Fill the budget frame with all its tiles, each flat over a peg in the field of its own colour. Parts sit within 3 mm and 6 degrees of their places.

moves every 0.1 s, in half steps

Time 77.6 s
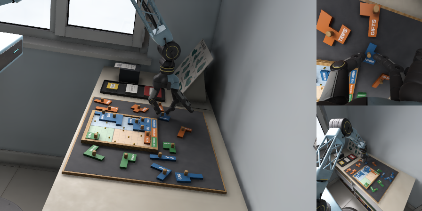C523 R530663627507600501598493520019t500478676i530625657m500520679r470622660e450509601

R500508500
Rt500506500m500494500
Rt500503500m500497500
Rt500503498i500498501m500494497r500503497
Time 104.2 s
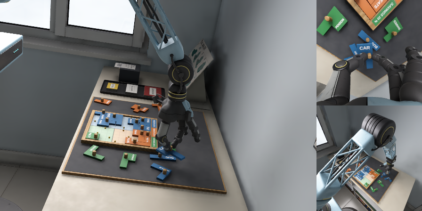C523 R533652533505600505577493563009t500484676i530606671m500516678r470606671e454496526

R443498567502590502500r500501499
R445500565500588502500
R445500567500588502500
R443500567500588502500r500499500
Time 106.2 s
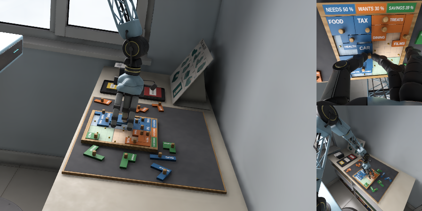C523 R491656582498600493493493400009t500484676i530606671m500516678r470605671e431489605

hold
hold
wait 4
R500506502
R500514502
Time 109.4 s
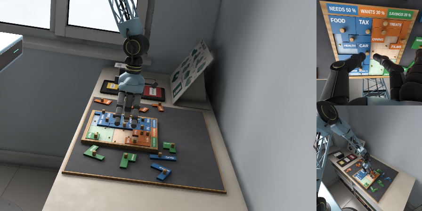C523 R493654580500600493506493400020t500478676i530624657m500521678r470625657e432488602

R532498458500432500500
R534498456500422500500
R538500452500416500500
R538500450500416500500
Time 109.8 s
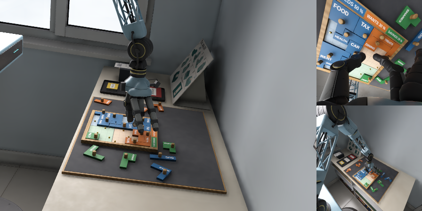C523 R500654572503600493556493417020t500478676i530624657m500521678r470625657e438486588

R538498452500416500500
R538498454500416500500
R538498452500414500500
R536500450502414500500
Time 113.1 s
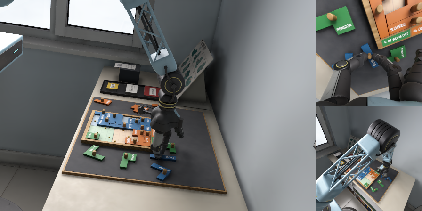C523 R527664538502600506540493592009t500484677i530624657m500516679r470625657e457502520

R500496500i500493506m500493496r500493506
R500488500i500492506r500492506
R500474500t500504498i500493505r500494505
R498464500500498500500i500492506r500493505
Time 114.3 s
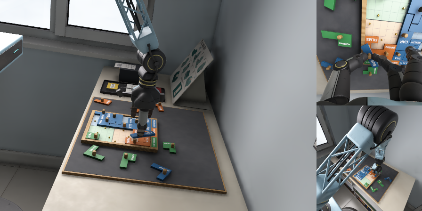C523 R504652555500600507489493599009t500484676i530606671m500515678r470608669e445487523

R397500577500432500500r500497501
R398500579500432502500
R398500579500434502500
R399500577498436502500
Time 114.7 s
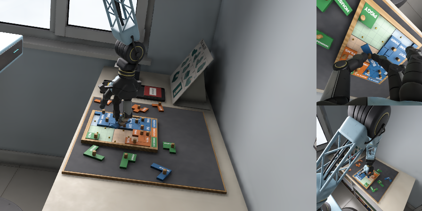C523 R483652570497600506445494583009t500484676i530606671m500515678r470605671e442482530

R405500570500438500500
R413500566500444502500
R430502551500454502500
R448506540500466502500
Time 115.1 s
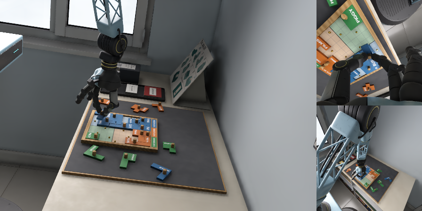C523 R466652583495600503417494556009t500484676i530606671m500515678r470605671e440479539

R465514526500478500500
R479518515500488500500
R490516506500494502500
R496508504e506504510
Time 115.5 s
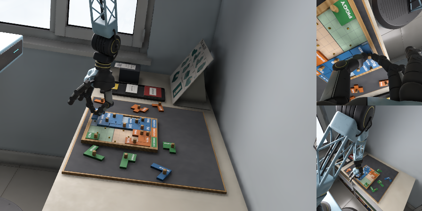C523 R461655587494600502411494546009t500484676i530606671m500515678r470605671e442480544

R500502500e500500508
Re498498506
hold
hold
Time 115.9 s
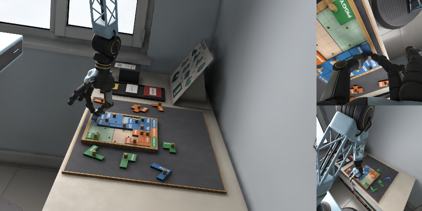C523 R461656587494600503411493546009t500484676i530606671m500515678r470605671e442480545

hold
hold
hold
R500508498500500498500
R498514498502498498500
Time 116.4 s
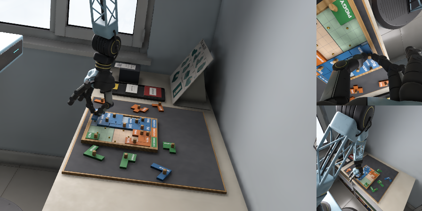C523 R461656587494600503411494546009t500484676i530606671m500515678r470605671e442480546

R498518500
R500514500
R500512498
R500510500
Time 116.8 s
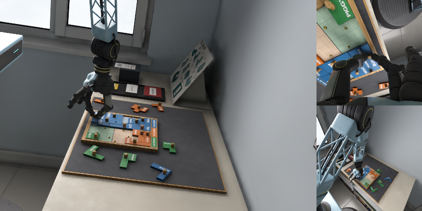C523 R461659587495600503411494545009t500484676i530606671m500515678r470605671e444482548

R500508502
R500506502t500503499m500495498
R500504502t500501500m500498500
R500502500t500499500m500501500
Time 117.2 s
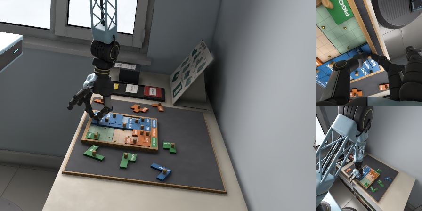C523 R460661587495600503411494545009t500483676i530606671m500516678r470605671e445483549

hold
Rt500499500m500501500
Rt500499500
Rt500497500m500503500
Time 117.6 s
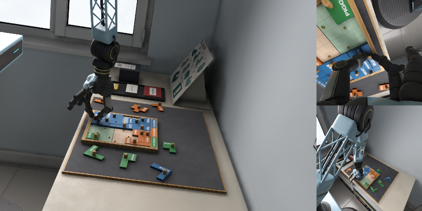C523 R461661587495600503411494545012t500482676i530606671m500517679r470605671e445483549

Rt500496500m500504500
Rt500496500i500505497m500503500r500505497
Ri500512492r500511493
R500498500i500514490r500515490
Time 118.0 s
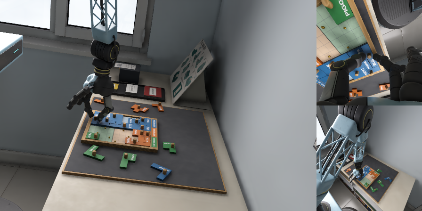C523 R461661587495600503411494545019t500478676i530611668m500521679r470610668e445483549

R500490500i500512491r500513491
R500482500i500508494r500508493
R500472500i500505496r500504496
R500468502
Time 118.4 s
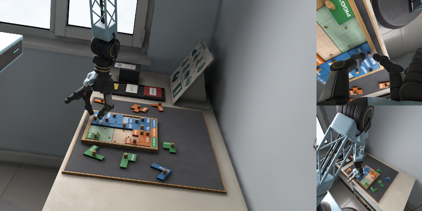C523 R461658587495600503411494545020t500478676i530624658m500521679r470621660e443481547

R499472512500496500500i500501499r500503497
R499482528500492500500r500503497
R500492554498486500500r500503497
R500498580500480500500r500503497
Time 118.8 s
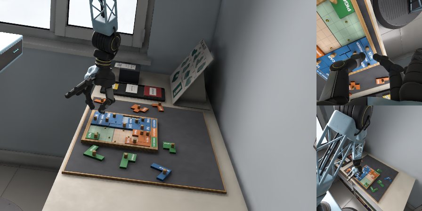C523 R461653592495600503409494540020t500478676i530623658m500521679r470618663e441479547

R499500602500474502500i500502498r500503497
R499500616500470502500
R500500620500468500500
R500500620500468500500
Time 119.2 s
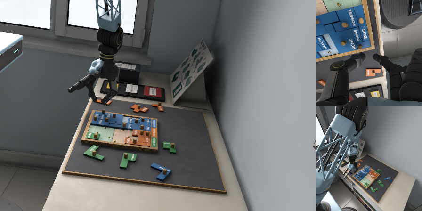C523 R460653614493600501403493521020t500478676i530623659m500521679r470616665e446484558

R497500612500470500500r500506495
R501502600500474500500
R500510582502480500500
R499520562502486500500r500505496
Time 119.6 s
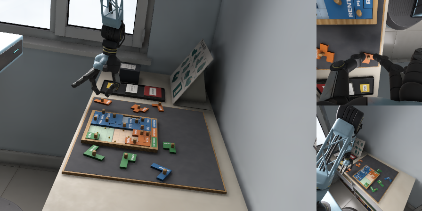C523 R460654635493600499400493503020t500478676i530623659m500521679r470618663e450491568

R500522538502490500500r500505496
R499518522500494500500r500505496
R500508510r500504496
hold
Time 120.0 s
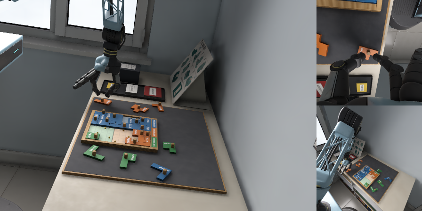C523 R460658641493600499400493498020t500478676i530623659m500521679r470623659e452496573

Rr500503497
Rr500505496
R500500500
Rr500502498
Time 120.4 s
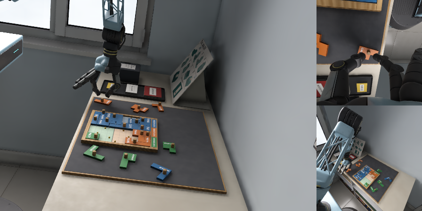C523 R460658641493600499400493498020t500478676i530623659m500521679r470625657e452496573

hold
hold
R500514500500498500500
R500526500
R500532500
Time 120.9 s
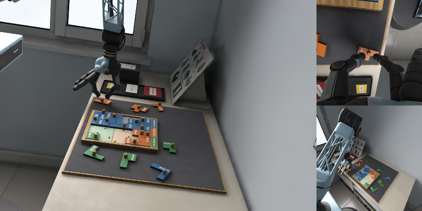C523 R460661641493600499400493497020t500478676i530623659m500521679r470625657e453498574

R500524500t500502500i500502498m500497500
R498514500t500506500m500494500
R500508500m500494500
R500504500t500505500m500494500
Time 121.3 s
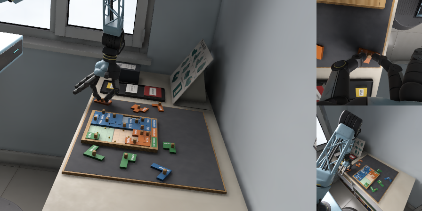C523 R460664641493600499400493497012t500481676i530622659m500516679r470625657e454499576

Rt500505500m500498499
Rt500501500m500497499
Rt500503499i500501499m500492497r500497502
R498498500t500503498i500498502m500490496r500493506
R498492500i500496504m500491497r500493506
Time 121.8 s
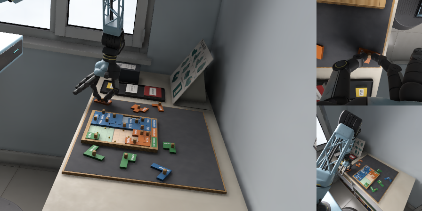C523 R460664641493600499400493497009t500483676i530620661m500515678r470620660e454499576

R500478498t500504498i500495504r500492506
R502464496500502500500i500496503r500492506
R504454492500508500500i500496503r500492506
R505454486500518502500i500496503r500492505
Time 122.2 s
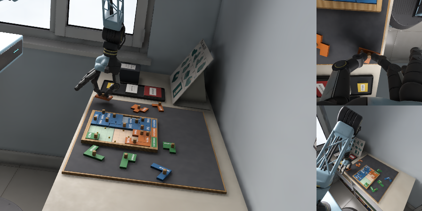C523 R461656640493600500400493501008t500483676i530615665m500514678r470611668e452495573

R513464471500536502500i500496503
R520476457500554502500
R525490443500570500500i500498501r500498501
R531496434500580500500
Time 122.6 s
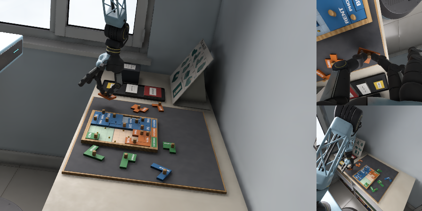C523 R465652631493600503409493540008t500483676i530611668m500514678r470606670e448489568

R531500431500586502500i500498501
R533500430500586502500i500497502
R531500429498586500500
R533498428498586500500i500497502
